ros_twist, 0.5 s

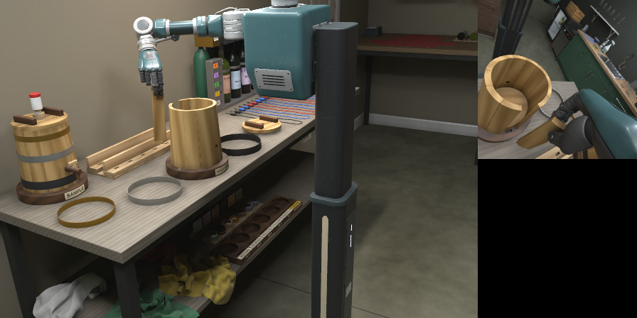R 568 -70 268, -1 2 -100, -70 71 2, 7, tips 14 34 125, 23 55 126, 6 56 125, -10 42 56, -22 42 51. Base. Camera -526 1222 676, 48 -79 -37, -86 -50 -4

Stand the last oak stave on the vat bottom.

twist: {linear: {x: -0.082, y: -0.034, z: -0.004}, angular: {x: -0.01, y: 0.00, z: 1.15}}
gripper: {position: 0.000}
thumb: {thumb_x: 0.000, thumb_y: 0.000, thumb_z: 0.000}
index: {index_x: 0.000, index_y: 0.000, index_z: 0.000}
middle: {middle_x: 0.000, middle_y: 0.000, middle_z: 0.000}
ring: {ring_x: 0.000, ring_y: 0.000, ring_z: 0.000}
little: {little_x: 0.000, little_y: 0.000, little_z: 0.000}
cmd_vel: {linear: {x: 0.000, y: 0.000}, angular: {z: 0.000}}
